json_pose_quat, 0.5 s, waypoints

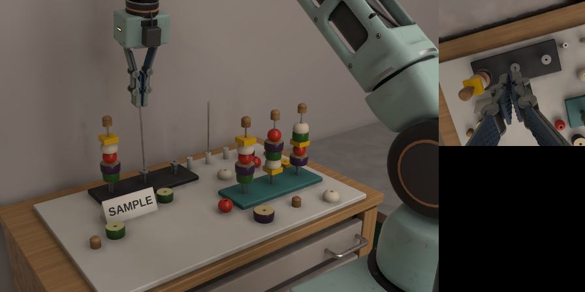R 692 81 225, 18 1 -98, 6 -100 0, 2. Base. Camera -242 476 517, 78 -50 -37, -54 -84 0
{"arm": {"position": [0.692, 0.081, 0.225], "rotation": [0.003, -0.995, -0.031, -0.091], "gripper": 0.002}, "base": [0.000, 0.000, 0.000]}

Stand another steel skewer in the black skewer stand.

{"arm": {"position": [0.693, 0.081, 0.212], "gripper": 0.001}, "base": [0.001, 0.001, 0.000]}
